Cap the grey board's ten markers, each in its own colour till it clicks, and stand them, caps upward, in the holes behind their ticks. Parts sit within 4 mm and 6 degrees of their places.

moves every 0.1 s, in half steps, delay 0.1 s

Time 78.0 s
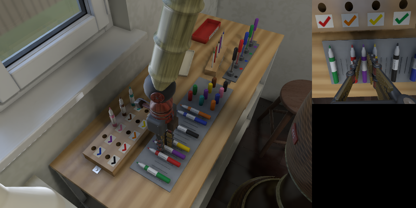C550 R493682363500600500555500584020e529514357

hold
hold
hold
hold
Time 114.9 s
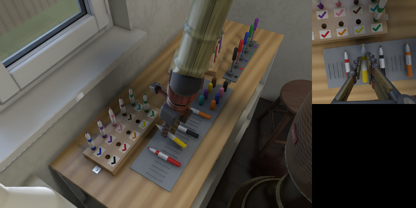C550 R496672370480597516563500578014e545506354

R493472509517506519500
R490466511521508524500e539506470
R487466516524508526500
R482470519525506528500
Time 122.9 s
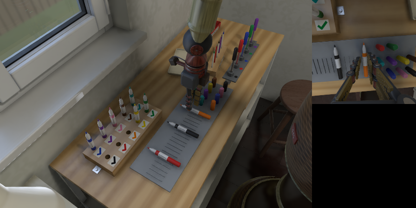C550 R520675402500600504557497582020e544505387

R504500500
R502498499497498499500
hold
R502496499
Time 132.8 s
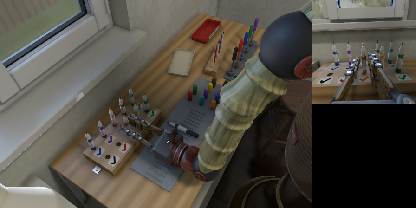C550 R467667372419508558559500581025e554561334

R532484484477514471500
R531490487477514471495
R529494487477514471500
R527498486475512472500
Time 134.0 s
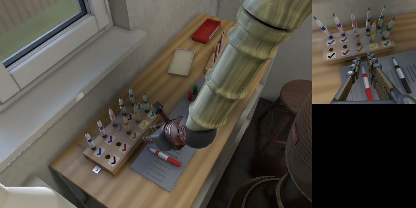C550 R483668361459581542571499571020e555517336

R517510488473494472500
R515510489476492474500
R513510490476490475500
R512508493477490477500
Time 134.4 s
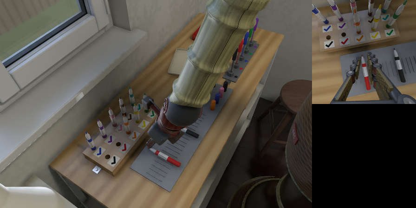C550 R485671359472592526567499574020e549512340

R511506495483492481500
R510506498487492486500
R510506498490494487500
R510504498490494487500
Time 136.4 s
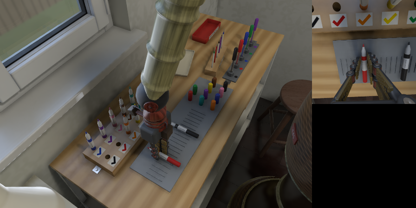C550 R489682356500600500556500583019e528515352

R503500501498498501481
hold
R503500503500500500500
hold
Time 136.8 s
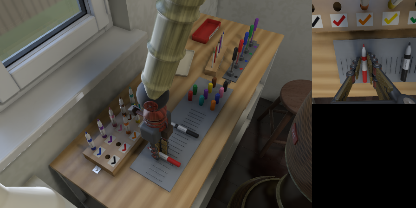C550 R489682356500600500555500584018e528515352

hold
hold
hold
hold
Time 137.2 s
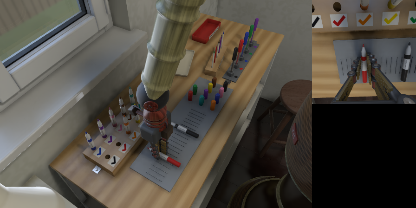C550 R489682356500600500555500583015e528516352

hold
hold
R503488503505500507500
R503478503509500511500
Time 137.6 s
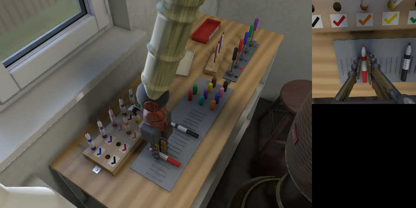C550 R489682356498600501555500583014e528515352

R501470502510500513500
R501472502510500513500
R501474502510500513500
R498476501508500514500
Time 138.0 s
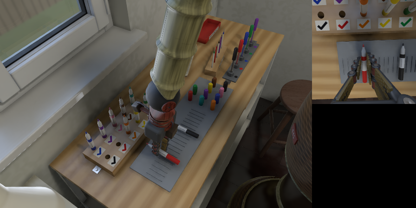C550 R488676356488599508555500583014e531509348

R498478501507500512500
R501482502507500512500
R501482502509500511500
R503482503510500513500
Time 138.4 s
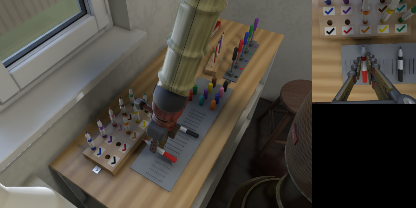C550 R487673356480597513555500584014e536507346

R497478503512500517500
R493476505513502520500
R489472505515500524500
R483470505518500527500
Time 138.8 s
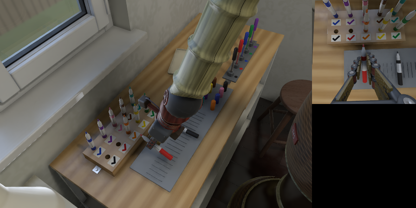C550 R484667357465591523555500583014e554510341

R477468508522500530500
R473472507522500530500e530530478
R470474506522500532500
R468478507522500532500
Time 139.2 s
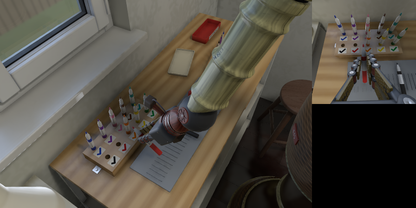C550 R478661358448578535555499583014e563514338

R468476507521500533500
R471478508521500533500
R471482508521500533500
R471486508522500532500e469554483
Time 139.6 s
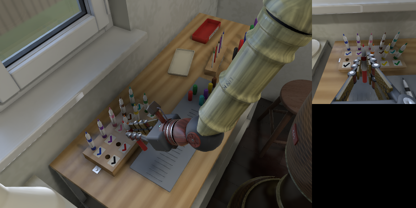C550 R470656359432557546555500583014e565522334

R471488508522500530500
R470492506522500530500
R475494508522500532500
R478496510522500532500
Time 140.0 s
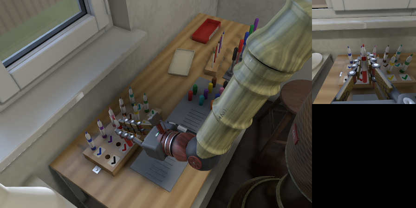C550 R462654360420528553556499583014e559538330

R482500508522500532500
R483504507521500533500
R492512506517500525500
R500520504510500513500
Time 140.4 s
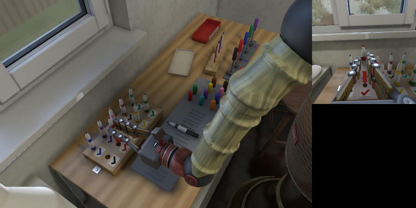C550 R457655361417502556556500583014e555557329

R503518503
R505508502
hold
R503498503
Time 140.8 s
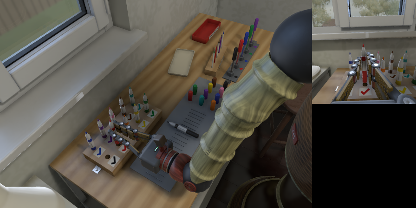C550 R458658361417500556556499583014e554561329

hold
hold
R503502501
R506508499
R506510499498500501500
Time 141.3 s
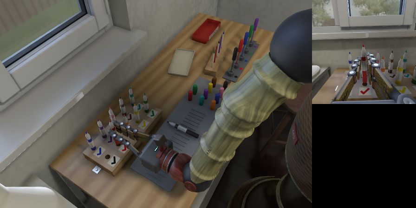C550 R458659361417500556556499583014e554562329

R503512501
R501520502
R501530502
R501528502
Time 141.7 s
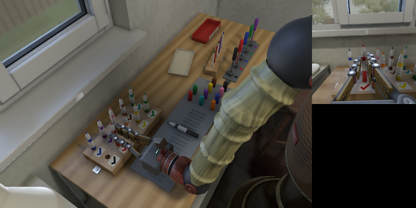C550 R458662361417500556556500583014e554565329

R503520501
R503508501
hold
hold
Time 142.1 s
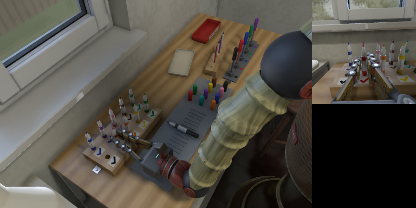C550 R458668361417500556556500583014e553570329

R503496501500500500510
hold
hold
hold
hold
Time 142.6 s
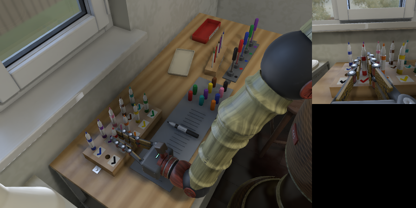C550 R458668361417500556556500583020e553570329

hold
R504496500499502498500
R515490494493510490500
R528482488486520482500
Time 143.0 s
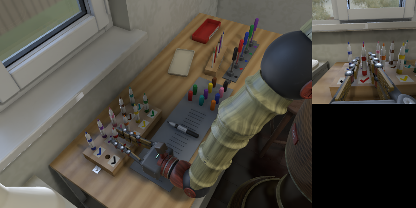C550 R458668361417501556556500583025e553569328

R536480487482524479500
R541486493480524478495
R540490502480524478500
R541492509478524479500
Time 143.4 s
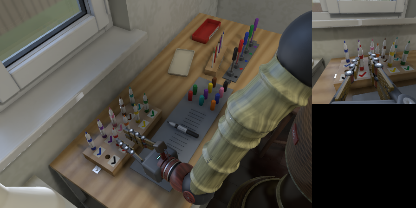C550 R466665358430522568570500572024e555552322

R543494514476524480500
R544496516475522478500
R545498520473520479500
R546500521472518480500
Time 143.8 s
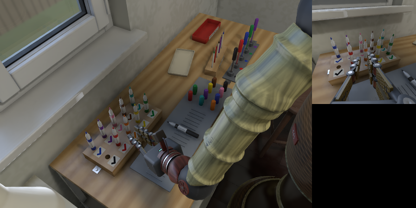C550 R474665361446544572580500560019e556538323

R545502524470514480500
R543502525470510480500
R543504525469506479500
R543506525467502479500
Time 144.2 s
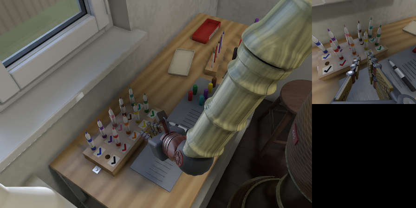C550 R482666365459563566585500553019e558528328

R542506526467498479500
R540508526470494480500
R537506525470490480500
R537508525472486480500
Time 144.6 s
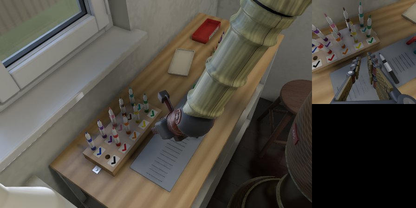C550 R491668370469582548584500555019e560517339

R535508526473482479500
R534510524474482481500
R529508522478484484500
R526508519482484484500
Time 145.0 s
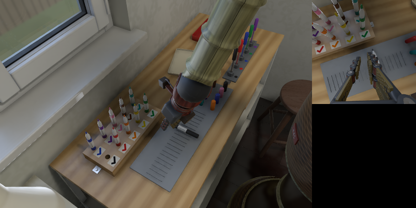C550 R498670376478594526576500565020e555509352

R522506515485484485500
R518504512491488489500e457494536
R513504510494492492500
R509498507495492493500
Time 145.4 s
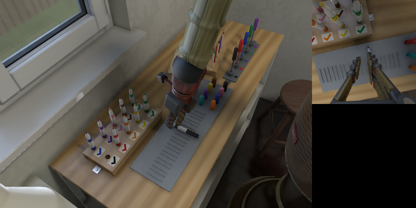C550 R502672380486598513568500573020e544505363

R511502504493492494500
R509504507493494494500
R510504509496494495500
R508502509495492493500
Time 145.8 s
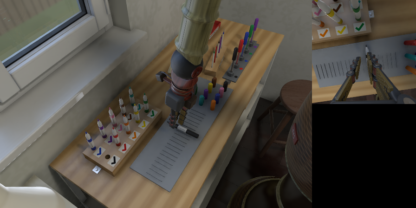C550 R504673381491599508564500576020e538504368

R509502507494490492500
R511506504492488491500
R509506505492488491500
R507502506492490492500
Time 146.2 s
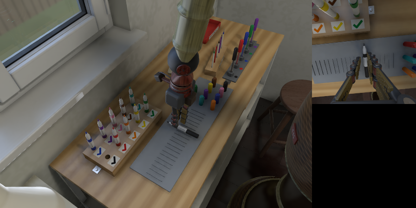C550 R506675382496600504559499580020e537505371

R506500504496494495500
hold
hold
R502508499
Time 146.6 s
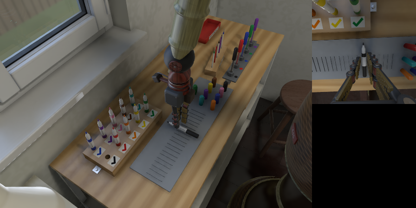C550 R507676383500600500555500583019e537506373

R500522500
R501526502
R501522502
R503514501
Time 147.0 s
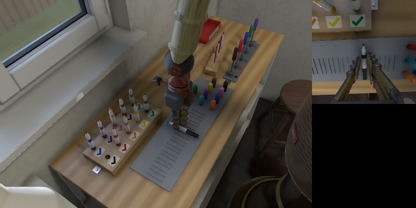C550 R507680383500600500555500583019e535510373

R504508498
hold
hold
hold
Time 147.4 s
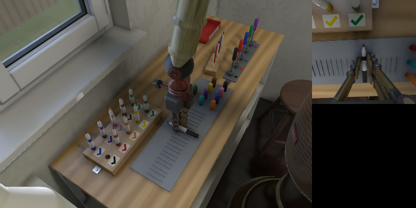C550 R507682383500600500555500583019e534512373

R503498501500500500481
hold
hold
hold
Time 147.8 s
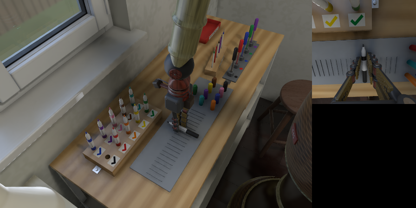C550 R507682383500600500555500583019e534512373

hold
hold
hold
hold
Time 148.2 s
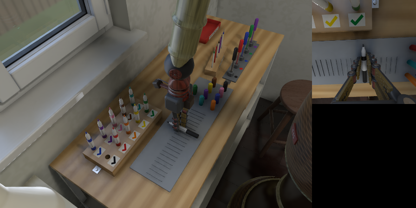C550 R507682383500600500555500583015e534512373

hold
hold
hold
hold
R503494501502502504500
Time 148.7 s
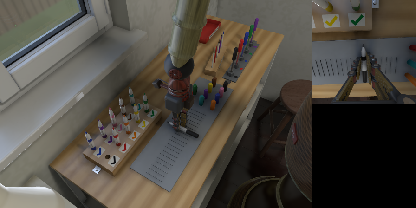C550 R507682383500600500555500583014e534512373

R501488502505502507500
R501482502505502507500
R501482502505504507500
R501482502506504508500
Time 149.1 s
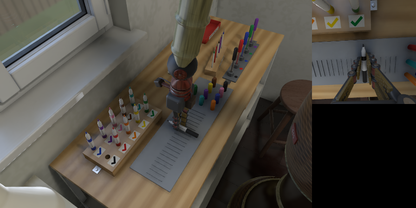C550 R507681383496600503557500582014e535510373

R500482500506502508500
R498482501505502507500
R504486498507504506500
R502486495508504509500
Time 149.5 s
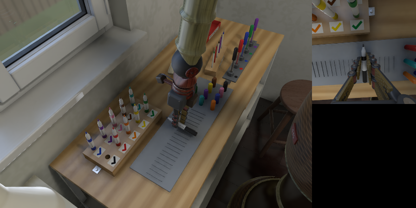C550 R506677383491599506559500581014e539507370

R505484491509504511500
R509484490509504511500
R505484491509506511500e544508470
R501486493508504509500
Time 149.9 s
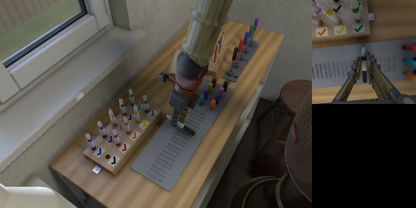C550 R504674382484598512561500580014e550507364

R497488493506504508500
R487478490510506513500
R484474483514506518500
R479470476518506523500
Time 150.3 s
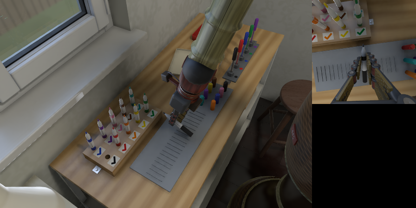C550 R502670380476595521564500577014e564510355

R468468470522508525500
R457468466524508526500e525528446
R448470461526506526500
R441474458527502528500e486530447
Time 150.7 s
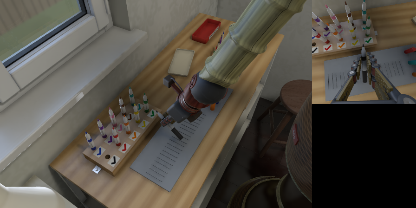C550 R495664374462585536568499573014e574514346

R442476457526502530500e472530449
R442474457526500530500e460530448
R442474457525498528500e452538449
R440478456525496528500
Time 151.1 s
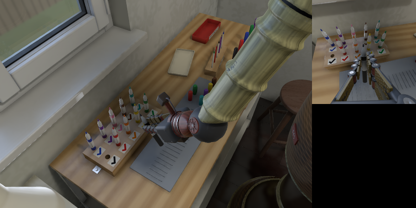C550 R482658365447567552569499572014e569520334

R437482460526492530500
R438486463526492530500
R443490468525490528500
R442490473525490528500
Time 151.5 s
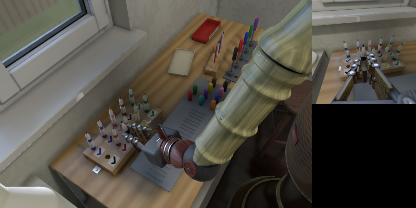C550 R467655355433543560567500575014e562533325

R446494480523488529500
R451498486523486529500
R456502495523486529500
R465508500520488526500
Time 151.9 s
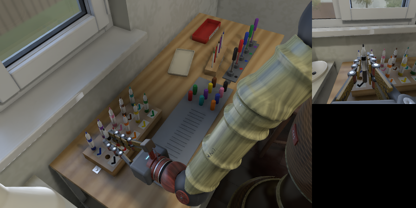C550 R455654349421516560561499580014e557550321

R484516503512492517500
R501520506
R505512507
hold
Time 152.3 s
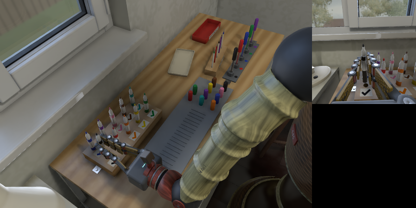C550 R450658349417500556556499583014e554564322

hold
hold
hold
R502498504
hold
